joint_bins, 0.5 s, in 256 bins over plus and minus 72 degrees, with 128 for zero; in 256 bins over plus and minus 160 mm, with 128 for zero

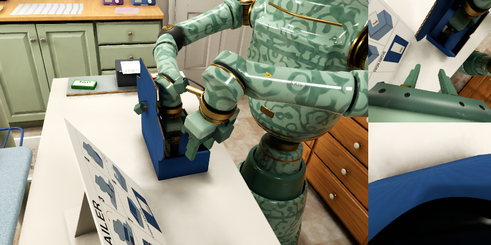R joints 80 16 -85 79 107 -106 114, 519 -55 25, 0 0 -100, -29 -96 0, 108. L joints 104 33 -95 77 137 -96 -9, 568 147 179, -1 -28 -96, -99 -14 5, 46. Torso joints 325. Base. Camera 911 540 606, -49 -66 -57, -82 57 6

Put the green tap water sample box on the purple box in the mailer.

146 139 127 148 149 116 143 251 128 128 128 128 128 128 128 106 128 128 128 128
